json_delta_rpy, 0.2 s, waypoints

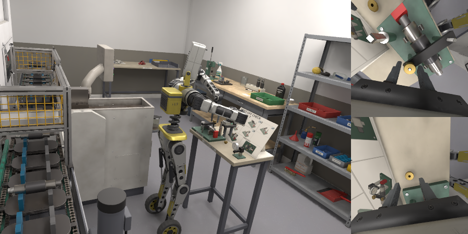R 413 -118 77, -1 -1 -100, -100 -8 1, 50. L 402 81 125, 0 0 -100, -70 72 -1, 42. Base. Camera -808 -1735 862, 39 86 -33, 92 -38 12

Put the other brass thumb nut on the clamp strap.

{"right": {"position": {"x": -0.1, "y": -0.1, "z": 0.0}}, "left": {"position": {"x": -0.1, "y": 0.0, "z": 0.2}, "rotation": {"roll": 0.0, "pitch": 0.0, "yaw": 5.7}, "grip": 0.02}, "base": {"forward": -0.1, "left": 0.0, "turn_left": 0.0}}
